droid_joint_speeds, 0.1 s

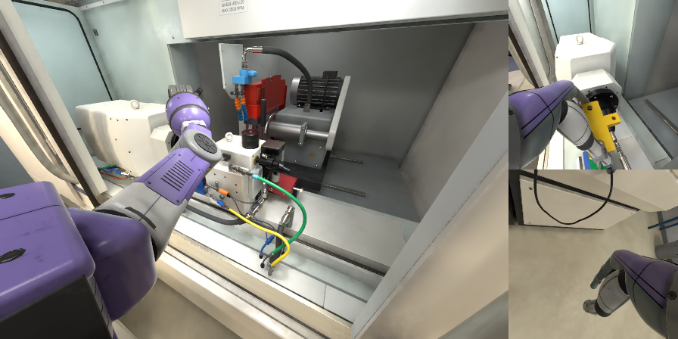R joints -26 11 12 86 -5 -51 33, 61 -372 639, -48 4 -88, 67 -62 -40, 13, tips 14 27 125, 15 67 125, 6 43 74, -10 40 66. L joints 87 29 52 45 -56 -66 47, 492 727 1208, 46 11 -88, 19 -98 -2, 62, tips 15 7 125, 15 -95 126, 6 -45 63, -10 -43 56. Torso joints 538. Base. Head 37 31. Camera 80 54 1456, 68 52 -52, 60 -80 0

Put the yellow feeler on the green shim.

[0.02, 0.00, 0.00, -0.01, 0.00, -0.02, 0.00, 0.87, 0.000, 0.000, 0.000, 0.000, 0.000, 0.000, 0.000, 0.000, 0.000, 0.000, 0.000, 0.000, 0.02, 0.02, -0.02, -0.09, -0.03, 0.03, 0.06, 0.52, 0.000, 0.000, 0.000, 0.000, 0.000, 0.000, 0.000, 0.000, 0.000, 0.000, 0.000, 0.000, 0.000, -0.010, 0.003, 0.01, 0.00, 0.00]
